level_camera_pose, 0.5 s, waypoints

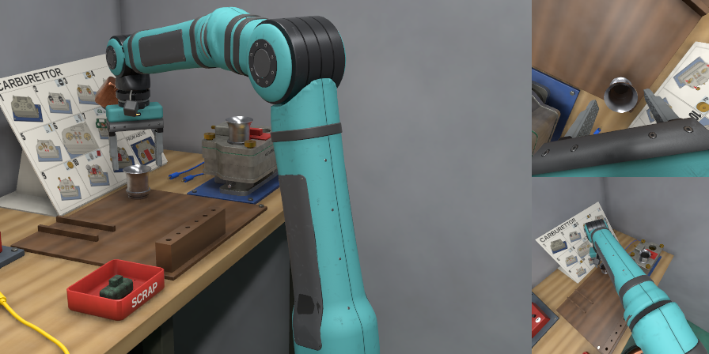R -271 462 1591, 0 100 0, -95 0 -32, 80. Camera 539, 0 30 95, 100 0 0
R432615648500600500405500468080

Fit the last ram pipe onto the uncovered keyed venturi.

R432623648
